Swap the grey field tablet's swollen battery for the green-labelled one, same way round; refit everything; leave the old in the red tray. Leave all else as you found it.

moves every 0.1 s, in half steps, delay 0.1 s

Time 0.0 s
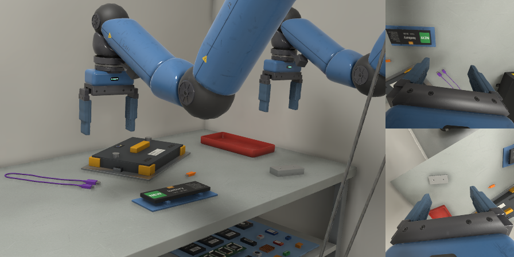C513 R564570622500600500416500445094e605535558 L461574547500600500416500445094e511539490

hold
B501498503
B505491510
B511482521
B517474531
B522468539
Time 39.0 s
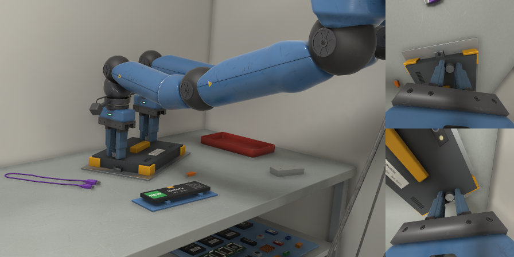C513 R474607666500600500439500579027e545548629 L457607616500600500439500579027e511549558

R500498500500602500500 L502500501500600500500
R501498498500564500500 L500498500500564500500
hold
L502498499500504500500
R500498500500500500495 L502498499500500500495
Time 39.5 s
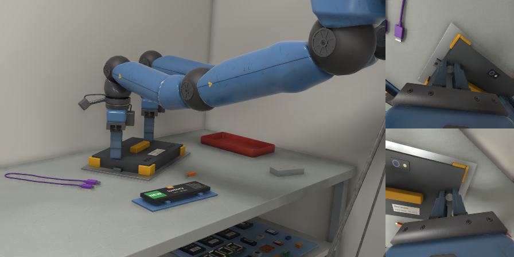C513 R474607666500600500493500600018e545548629 L457607617500600500493500600018e511549558

hold
hold
R500498500499454502500 L502498499500454500500
R500498500499408502500 L502498499500408500500
R500498500500390500500 L502498499501390498500
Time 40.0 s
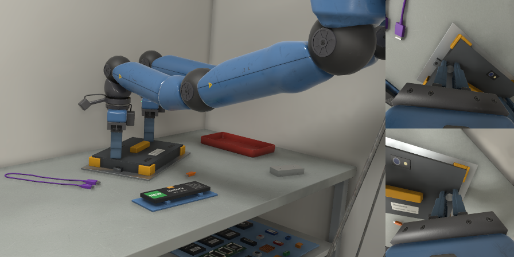C513 R474607666500600500471500596018e545548629 L456607617500600500471500596018e511549558

R500498500500390500500 L502498499500390500500
R501498498499390502500 L501498498500390500500
R501498498499392502500 L502498499500390500500
R501498498500392500500 L502498499500388500500
R501498498500390500500 L502498499500390500500
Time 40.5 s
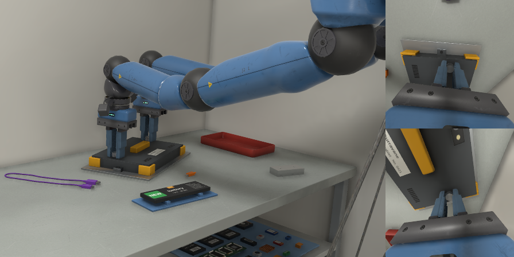C513 R474607666500600500406500534018e545548629 L456607617500600500406500534018e511549558

R501498498500390500500 L502498499500390500500
R501498498500392500500 L502498499500392500500
R501498498500392500500 L502498499500392500500
R502498499500390500500 L502498499500390500500
R502498499500390500500 L502498499500390500500
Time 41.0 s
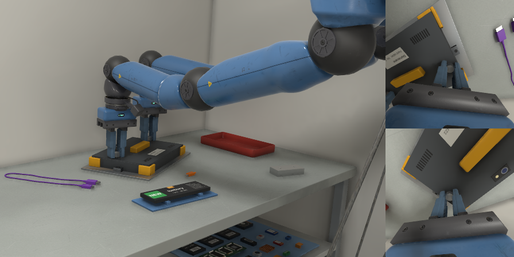C513 R474607666500600500429500429018e545548629 L456607617500600500429500429018e511549558

R502498499500392500500 L502498499500392500500
R502500499500392500500 L502498499500390500500
R502500499500392500500 L502498499500390500500
R502500499500390500500 L502498499500392500500
R502500499500390500500 L502500499500392500500
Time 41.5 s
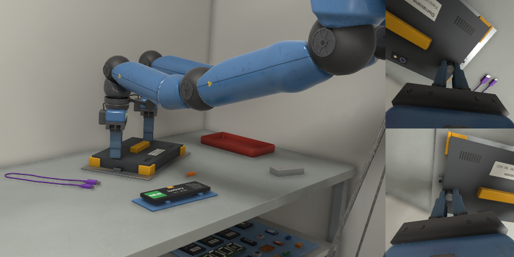C513 R474607666500600500524500403018e545548629 L456607617500600500525500403018e511549558

R502500501500392500500 L502500499500392500500
R502500501500392500500 L502500499500392500500
R502500501500392500500 L500500500500390500500
R502500501500390500500 L500500500500390500500
R502500501500390500500 L502500501500392500500
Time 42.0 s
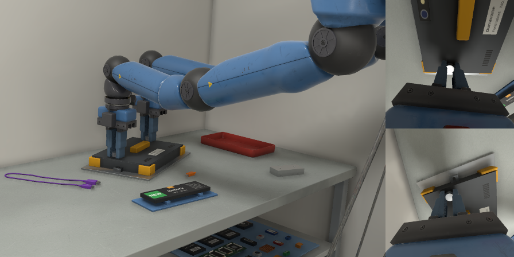C513 R474607666500600500596500470018e545548629 L456607616500600500596500471018e511549558

R500498500500398500500 L502498499500398500500
R500496500500438500500 L501496498500436500500
R500494500500478500500 L500494500
R500492500 L502492501
L502494501500500500500
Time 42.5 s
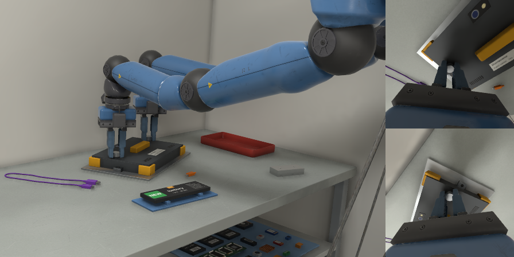C513 R474607666500600500596500529018e545547629 L457607616500600500596500529018e511549558

hold
R500500500
L500500500
R500502500 L501502498
R500504500502500501510 L501504498500500500510
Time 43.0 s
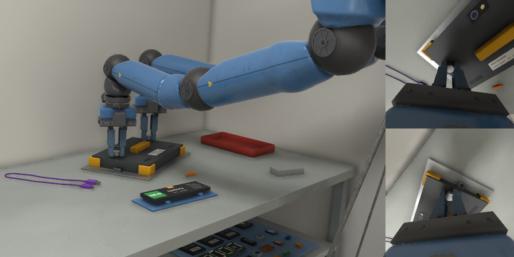C513 R474607666500600500596500529018e545547630 L457606616500600500596500529018e511549558

R502502501502500501509 L500504500500500500509
R502500499500500500500
hold
R500500500
hold
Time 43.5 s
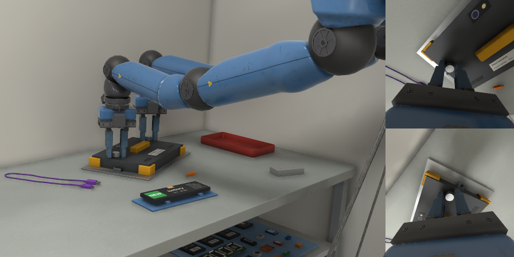C513 R474607666500600500596500529027e545548629 L457607617500600500596500529028e511549558

hold
hold
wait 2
R501486498 L501486498
R501474496500502500509 L499472498500502500537
R500468485500510500500 L490462489500508500500
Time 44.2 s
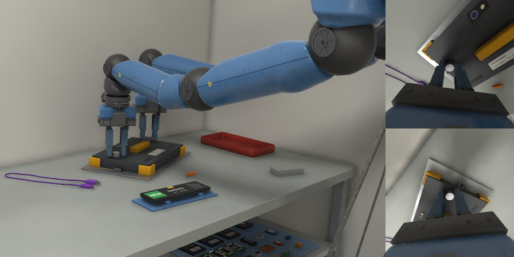C513 R474604666500600500596500529027e545548629 L456604616500600500596500529027e511549558

R497468470500520500500 L481462477500518500500
R495478457500528500500 L472476464500528500500
R492492450500534500500 L464492456500534500500
R493500447500536500500 L458498454500536500500
R494498445500536500500 L460500455500538500500
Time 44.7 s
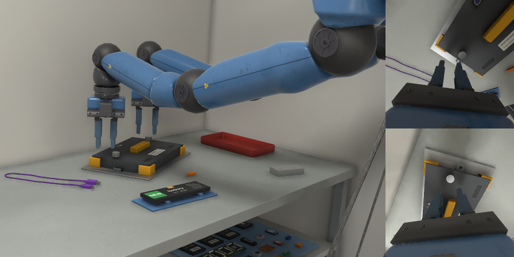C513 R473600656500600500600500505036e545553625 L449599608500600500600500506033e508549554

R495498447498536499500 L460500455500538500500
R493498449498536499500 L462498455500536500500
R495502449500534500500 L465498460500532500500
R495506455500530500500 L470500465500528500500
R497520470500520500500 L479498476499518502500
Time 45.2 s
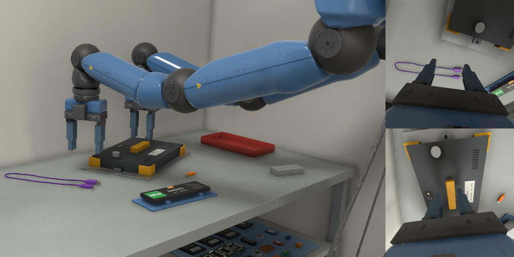C513 R471600641500600500595500470036e545559616 L438599596500600500596500471064e501548547

R499534487 L489498487499510502500
R501534498500502500500 L497500495
R500522500
R500510500 L500500500
hold
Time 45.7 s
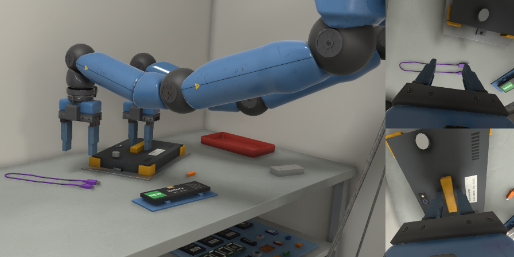C513 R471607639500600500594500466036e546561615 L436599594500600500594500466064e500548546

hold
R502500501500500500464
R502500501
hold
hold
hold
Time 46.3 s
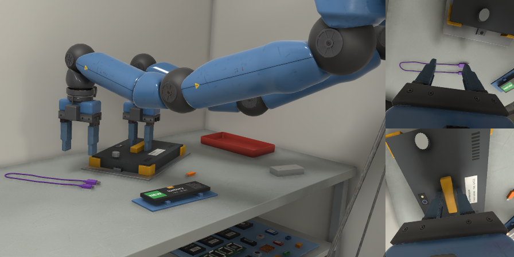C513 R471607640500600500594500466036e546561615 L436599594500600500594500467064e500548546

hold
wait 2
R500496500 L500496500
R500488500e498484501 L500488500e500486500
R500474500e498472501 L502476499e500472500
R501460498500500500500e498462499 L502464499e500462500
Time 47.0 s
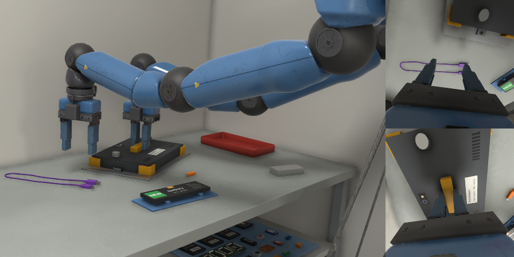C513 R471606640500600500594500466021e546560615 L436598594500600500594500467064e500547546

R502452499e498458499 L502454499500502500500e500458500
R502442499e498454501 L502444501e498454501
R500444500e498454501 L500446500500500500500e499454502
R500454500e498456501 L500454500e500458500
R500458500e500458500 L501460498e500460500
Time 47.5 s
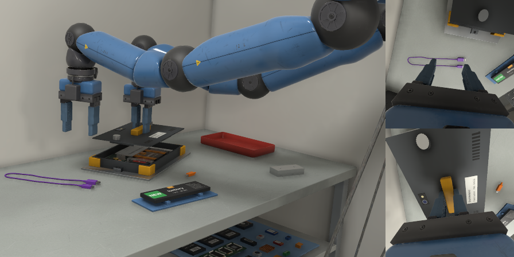C513 R471592639500600500594500466021e545546615 L436584594500600500594500466064e500533546

R500458500e500458500 L501460498e500458500
R501456498e500458500 L502458499e500458500
R502452499e500456500 L502454501e500456500
R502454499e500456500 L502454501e500456500
R500456500e500456500 L500454500e500456500
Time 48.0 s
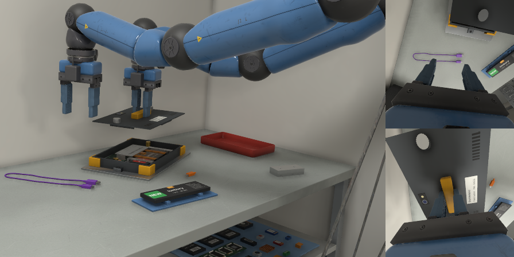C513 R471582639500600500594500466021e545537615 L436574594500600500594500466064e500524546

R500456500e499458502 L501458498e500458500
R500456500e500458500 L501460498e500458500
R500456500e500456500 L500456500e500458500
R502458499e500458500 L502458501e500458500
R502464499e500458500 L502466499e500460500
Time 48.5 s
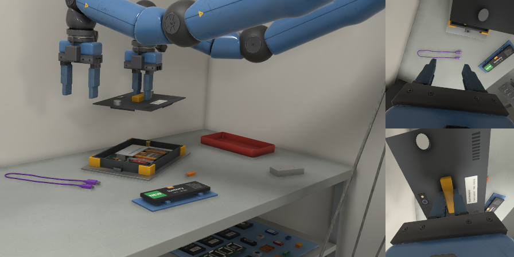C513 R470569640500600500594500466021e545523615 L436561594500600500594500466064e500510546

R500476500e500468500 L502478499e500470500
R500490500
L500498500
hold
hold
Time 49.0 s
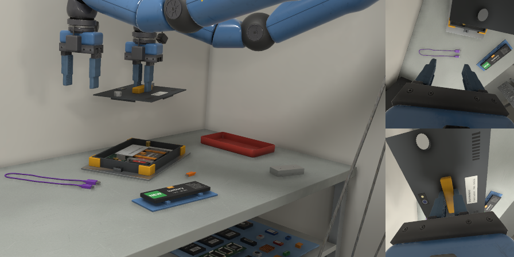C513 R471565639500600500594500466021e546519615 L436557594500600500594500466064e500506546

hold
R507500489500498500500 L502502486500498500500
R514508477500496500500 L501508471500494500500
R521520458500494500500 L501518449500490500500
R528528441500492500500 L500526428500486500500
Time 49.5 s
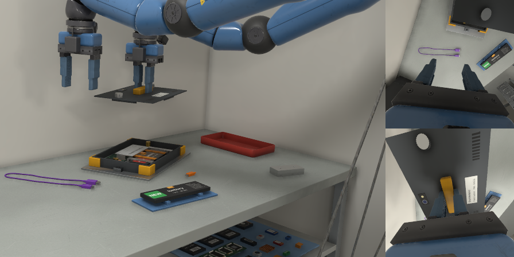C513 R472567636500600500595500468021e548524612 L436559590500600500595500469064e501513543

R536536427500488500500 L499534409500482500500
R541538420500486500500 L498536402500480500500
R544538418500488500500 L499536401500480500500
R542538418500488500500 L501534401500482500500
R542536418499486498500 L501534401500482500500
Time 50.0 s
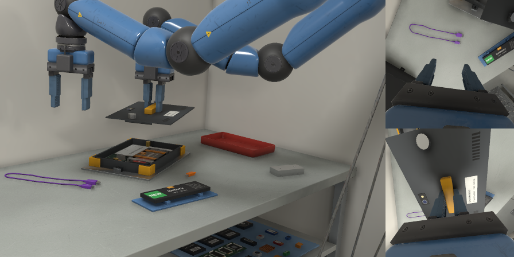C513 R482577616499600501598501478021e560541600 L435568565500600500599500486064e505530527

R544534418499486498500 L499534401498480499500
R542532416500486500500 L499532401498480499500
R543530414500486500500 L499532401500480500500
R545526415500486500500 L499530401500480500500
R545524415500486500500 L499528399500480500500
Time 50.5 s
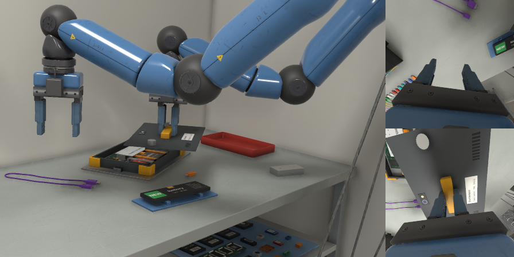C513 R493586595500600500600500491021e570549592 L435577540500600500600500503064e508539516

R545524415498486499500 L499528399500480500500
R543522414498486499500 L499528401498480499500
R543518412500486500500 L497524400498480499500
R543516414500488500500 L499524399500480500500
R540514424498488499500 L500524397500480500500
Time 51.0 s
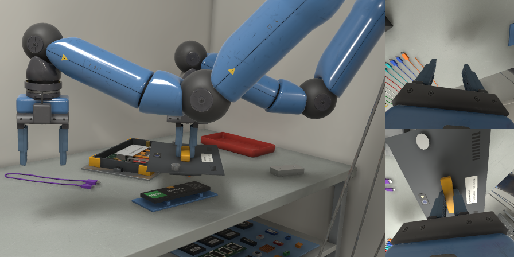C513 R506593569500600501600500505021e582556582 L434585510500600500597500524064e512545500

R533512436498490499500 L500522397500480500500
R521508458500494500500 L499522399498480501500
R512502478500496500500 L497524400498480501500
R504500491 L497524398500480500500
L497522398500480500500
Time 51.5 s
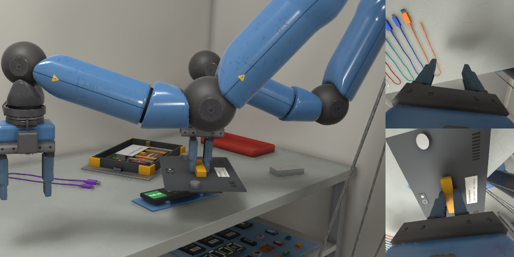C513 R512596556500600500599500512021e586557579 L434592481500600500591500542064e512545488

L499522399500480500500
L499522401498480499500
L499520409498482501500
R502498501 L499516423499486502500
L499510448500490500500
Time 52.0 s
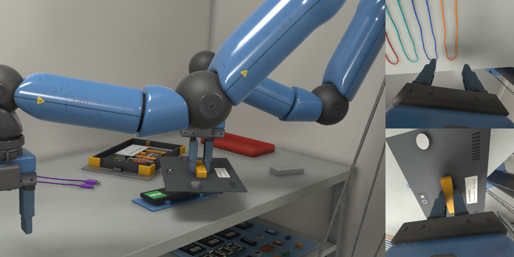C513 R512596556500600500599500512021e586557579 L433598455500600500582500558064e509540477

L499504473500494500500
L501502490
hold
hold
hold
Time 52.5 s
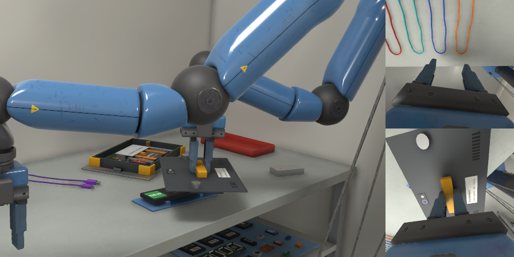C513 R512596556500600500599500512021e586557579 L433600449500600500580500561064e508539475

hold
B500500498
B499499491
L500498500 B499497481
B498496471
B498495463
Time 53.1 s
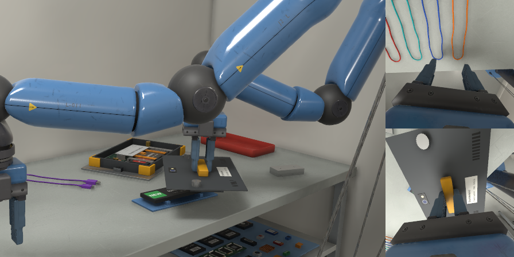C513 R514596560500600500600500508021e588557580 L430600457500600501582499557064e507539478

B497493455
L502498501 B496492447
B495492439
B495492433
B495491429
